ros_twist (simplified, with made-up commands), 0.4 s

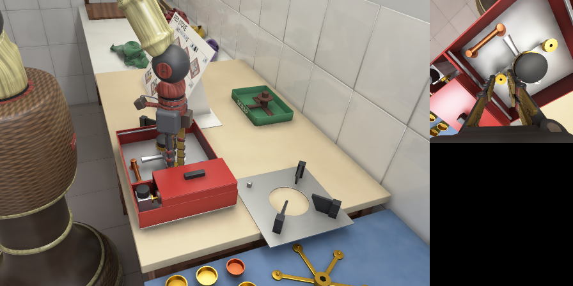R 501 -219 55, 0 0 -100, 36 93 0, 31. Base. Camera 473 -925 632, 15 80 -58, 99 -15 5

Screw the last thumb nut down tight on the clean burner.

twist: {linear: {x: 0.000, y: 0.001, z: 0.002}, angular: {x: 0.01, y: 0.00, z: 2.21}}
gripper: {position: 0.031}
cmd_vel: {linear: {x: 0.000, y: 0.000}, angular: {z: 0.000}}
